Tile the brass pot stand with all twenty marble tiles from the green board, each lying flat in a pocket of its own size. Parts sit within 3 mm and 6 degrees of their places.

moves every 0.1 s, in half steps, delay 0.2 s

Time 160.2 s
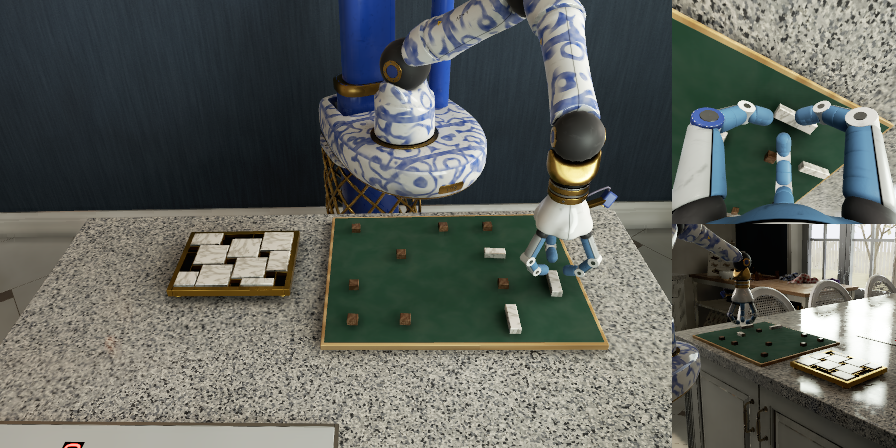C534 R585670449501600501488501401028t500478633i519511633m481511633e584572522

R498514498498498502500
R500514498
R500512500500500500500
R500508500
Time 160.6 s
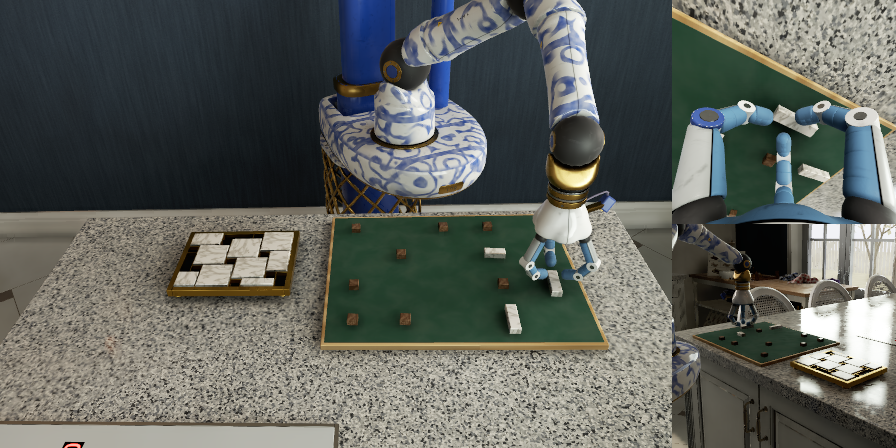C534 R585672449500600500489500401028t500478633i519511633m481511633e584573522

hold
hold
R500500500t500503500i497499500m503499500
Rt500506500i495498500m505498500
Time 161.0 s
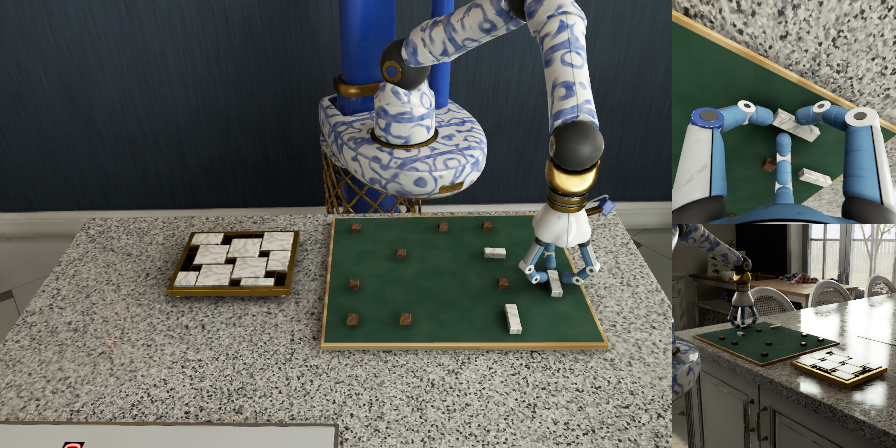C534 R585674449500600500489500401028t500478633i519511633m481511633e584574521

Ri495497500
Rt500504500i496497500m505497500
Rt500504500i496497500m505497500
Rt500500499i498499498m502499498
